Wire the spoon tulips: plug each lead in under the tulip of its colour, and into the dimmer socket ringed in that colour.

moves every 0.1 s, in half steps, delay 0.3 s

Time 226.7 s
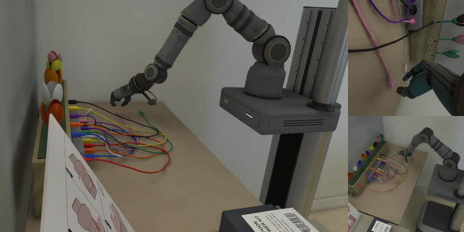C520 R458595533480574564404500470010t512523605i513555605m505536562e534492510

R494538511499502502500
R494548511
R495544509
R498532506
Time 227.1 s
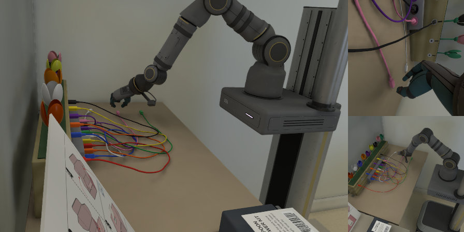C520 R457596533481574564404501470010t512523605i513555605m505536562e534493510

hold
R500508500
hold
hold
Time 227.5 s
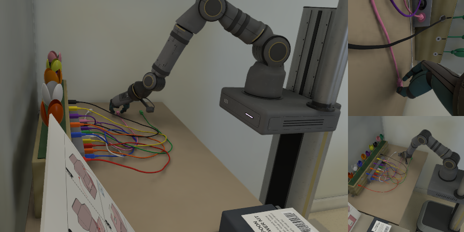C520 R457603534481575564404500471010t512523605i513555605m505536562e531498511

R500500500
hold
Rt500503500i500498500
Rt500505500i500496500
R500502500t500505500
Rt500505500i500495500
Rt500505500i500495500
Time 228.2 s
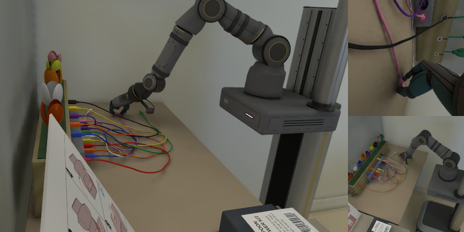C520 R457603534481575564404500471009t512524605i513555605m505536562e530499511

Rt501505500i501495500
Rt501501500i501497500
Rt501507497i501492497
Rt502514494i503485494m500500497
